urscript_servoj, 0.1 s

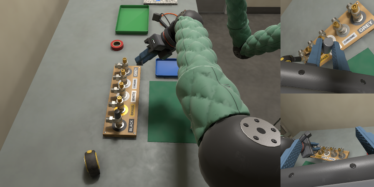R joints 0 36 57 141 -96 74 3, 480 -536 375, 94 34 -7, 33 -93 -14, 110. L joints 102 -1 -102 104 -128 81 46, 679 -320 179, 70 -14 -70, -68 -44 -59, 21. Torso joints 651. Camera 757 301 753, -7 -63 -77, -99 14 -2
servoj([-0.0053, 0.6296, 0.9922, 2.4659, -1.6774, 1.2924, 0.0468]) # right
rq_move(0) # right
servoj([1.7745, -0.0208, -1.7842, 1.8193, -2.2325, 1.4078, 0.8052]) # left
rq_move(206) # left
set_torso([0.651])

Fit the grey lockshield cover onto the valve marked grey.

servoj([-0.0072, 0.6255, 0.9924, 2.4665, -1.6774, 1.2917, 0.0429]) # right
servoj([1.6904, -0.0351, -1.7495, 1.7722, -2.4030, 1.3512, 1.0476]) # left
rq_move(255) # left
set_torso([0.653])
